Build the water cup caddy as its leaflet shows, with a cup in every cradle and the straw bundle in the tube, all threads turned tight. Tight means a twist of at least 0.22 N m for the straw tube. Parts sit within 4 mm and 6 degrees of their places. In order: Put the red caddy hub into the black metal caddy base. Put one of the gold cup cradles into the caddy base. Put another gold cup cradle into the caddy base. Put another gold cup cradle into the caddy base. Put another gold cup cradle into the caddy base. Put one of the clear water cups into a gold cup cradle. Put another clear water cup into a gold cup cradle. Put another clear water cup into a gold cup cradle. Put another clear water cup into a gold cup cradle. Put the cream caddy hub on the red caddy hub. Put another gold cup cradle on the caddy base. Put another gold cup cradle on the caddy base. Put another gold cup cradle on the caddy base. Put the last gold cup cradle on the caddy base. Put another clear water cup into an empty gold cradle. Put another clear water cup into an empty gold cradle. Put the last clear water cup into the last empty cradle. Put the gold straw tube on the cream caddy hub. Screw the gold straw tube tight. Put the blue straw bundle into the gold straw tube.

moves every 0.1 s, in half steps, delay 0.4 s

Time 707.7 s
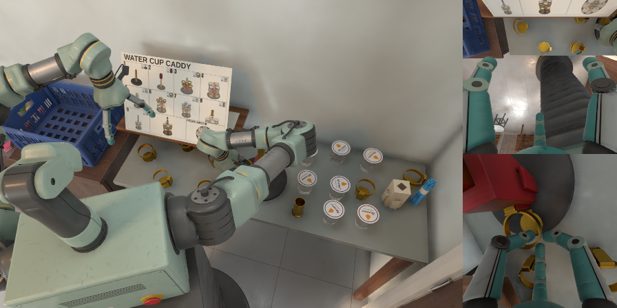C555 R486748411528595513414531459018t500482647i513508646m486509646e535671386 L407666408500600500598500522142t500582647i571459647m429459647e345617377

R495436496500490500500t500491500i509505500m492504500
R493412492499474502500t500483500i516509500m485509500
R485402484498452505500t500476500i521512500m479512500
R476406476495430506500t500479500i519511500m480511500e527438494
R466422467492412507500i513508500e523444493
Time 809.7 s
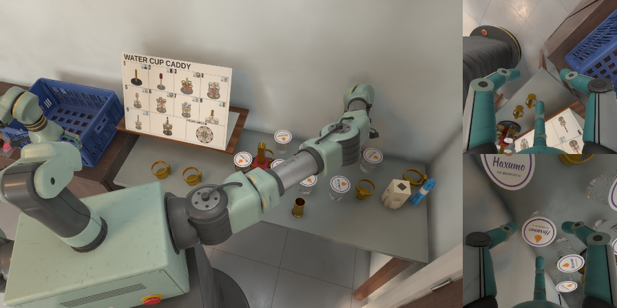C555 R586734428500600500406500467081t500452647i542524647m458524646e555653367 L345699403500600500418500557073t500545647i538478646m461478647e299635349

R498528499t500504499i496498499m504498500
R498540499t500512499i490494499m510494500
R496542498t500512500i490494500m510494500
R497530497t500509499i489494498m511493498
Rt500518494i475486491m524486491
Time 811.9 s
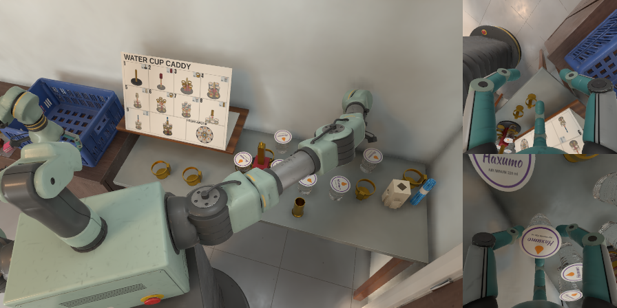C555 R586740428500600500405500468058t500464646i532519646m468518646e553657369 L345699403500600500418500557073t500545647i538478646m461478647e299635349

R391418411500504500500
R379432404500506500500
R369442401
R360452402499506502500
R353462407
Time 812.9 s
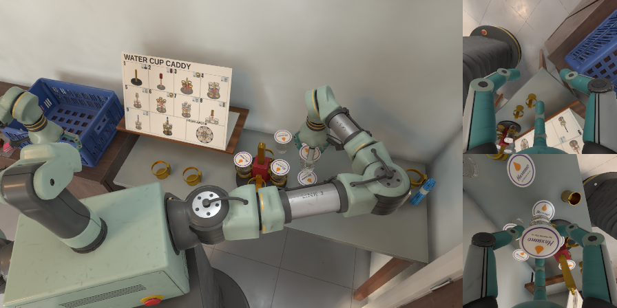C555 R546708398501600501404501473058t500464646i533519646m468518646e569646332 L345699403500600500418500557073t500545647i538478646m461478647e299635349

R368546495
R406556510499502502500
R444558517499502502500
R474546514
hold
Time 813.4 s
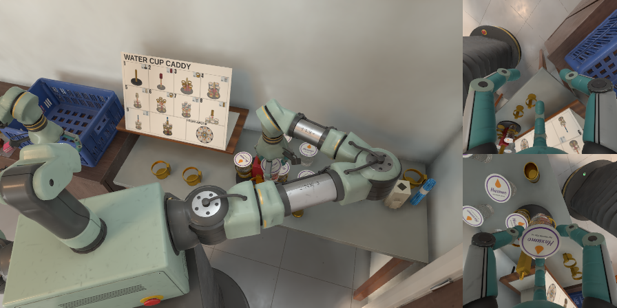C555 R517709390501600501403501476058t500464646i533519646m468518646e567646341 L345699403500600500418500557073t500545647i538478646m461478647e299635349

hold
R498500499
hold
hold
R500508500
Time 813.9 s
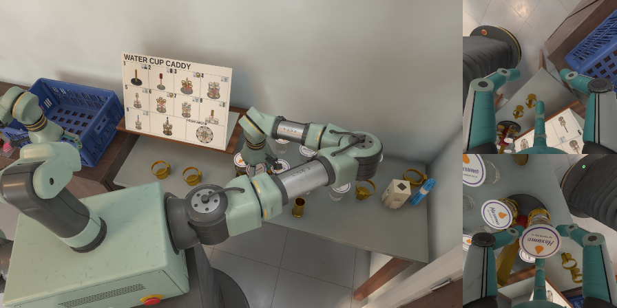C555 R505719393500600500403500477058t500464646i533519646m468518646e562648354 L345699403500600500418500557073t500545647i538478646m461478647e299635349

R501520503
R503538503
R501550503t500521493i473482488m527485489
R500560500
R499562497
R499554497
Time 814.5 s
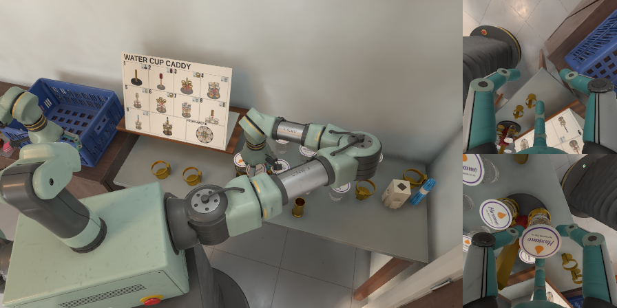C555 R505721394500600500403500477058t500464646i533519646m468518646e562648355 L345699403500600500418500557073t500545647i538478646m461478647e299635349

R499542497502500501500
R500524496
R500510496
hold
hold
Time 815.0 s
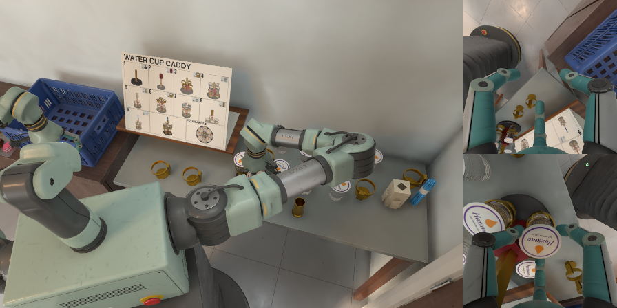C555 R505733394500600500403500477058t500463646i533518646m468518646e561652357 L345699403500600500418500557073t500545647i538478646m461478647e299635349

hold
Rt500516495i479486492m520489493
Rt500505499i492495499m507496499
Rt500499500i501500500m499500500
Rt500498500i501501500m498501500
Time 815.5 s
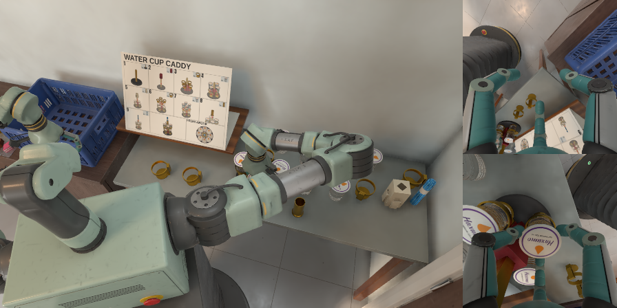C555 R505736394500600500403500477058t500463646i533518646m468518646e561652357 L345699403500600500418500557073t500545647i538478646m461478647e299635349

Rt500497500i502501500m497501500
Rt500496500i502502500m497502500
Rt500495500i504503500m496503500
Rm496502500
R499498497i502501500
Rt500499501
R499494497m499501501
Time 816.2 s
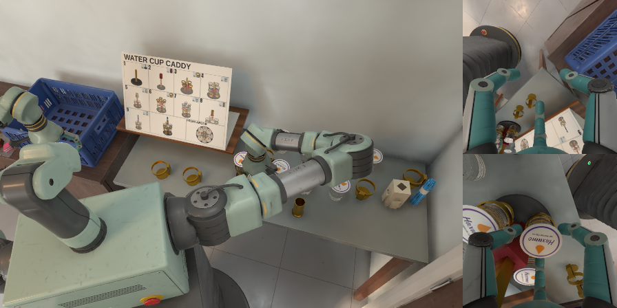C555 R505737394500600500403500477067t500458646i537521646m465520646e561652357 L345699403500600500418500557073t500545647i538478646m461478647e299635349

R499478497
R499456497
R502428496500498500500
R507402494500496500500t500496500i503502500m497502500
R522378495500492500500
R544366491500490500500
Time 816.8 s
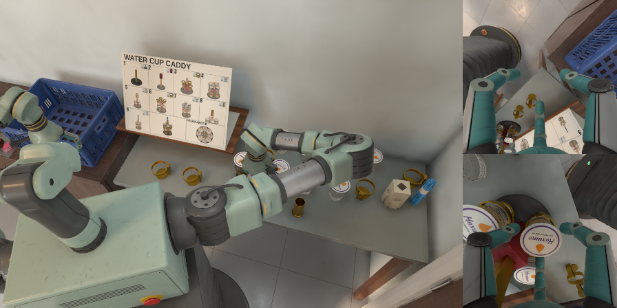C555 R506735394500600500403500477074t500455647i539522646m461523647e561652357 L345699403500600500418500557073t500545647i538478646m461478647e299635349

R574376487498486499500
R601398484498484499500
R631430482498480499500e527496396 Le501502503
R648460483500478500500e522502394
R659490484500478500500e516506402
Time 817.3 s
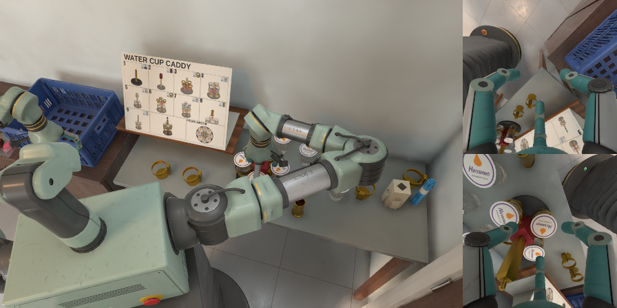C555 R510714394500600501404500473081t500452647i542524646m458524647e564647350 L345699403500600500418500557073t500545647i538478646m461478647e299635349

R661512485500478500500e508502418
R661532489498478499500e505500436
R658548490499478497500e501498454
R650566493501480498500e501500474
R639582493501482498500e500504491 Le501504503
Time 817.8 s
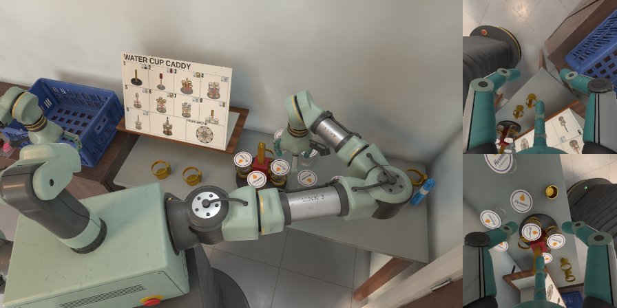C555 R534703391499600500408499462081t500452647i542524646m458525647e569646329 L345699403500600500418500557073t500545647i538478646m461478647e299635349

R619598494502484496500e499510508
R593608494502488496500e498514523
R559600496502492496500e498514528
R532580497
R512548497
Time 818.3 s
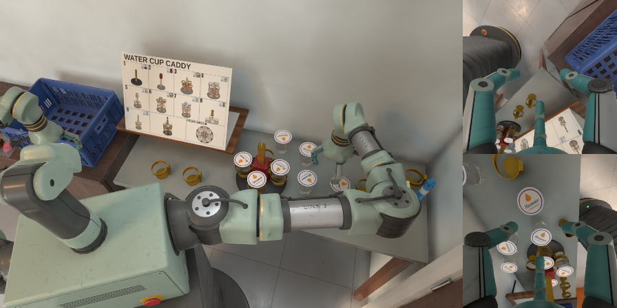C555 R568716389499600499415498448081t500452647i542524646m458525647e570646320 L345699403500600500418500557073t500545647i538478646m461478647e299635349

hold
hold
hold
hold
R498498499
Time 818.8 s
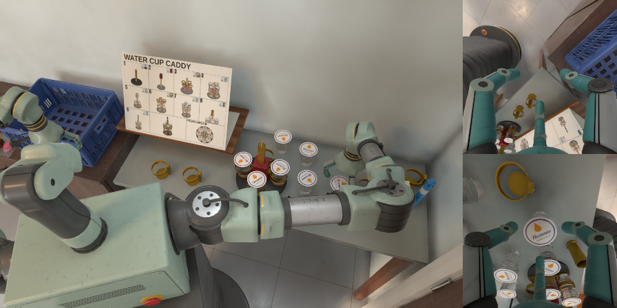C555 R578733389500600499417500444081t500452647i542524646m458525647e569648323 L345699403500600500418500557073t500545647i538478646m461478647e299636349

R498506499
R496520498
R496534498t500508500i493496500m507496500
R496542498t500512500i489494500m510494500
R499538497t500508500i493497500m506496500
Rt500509498i488493498m512493497
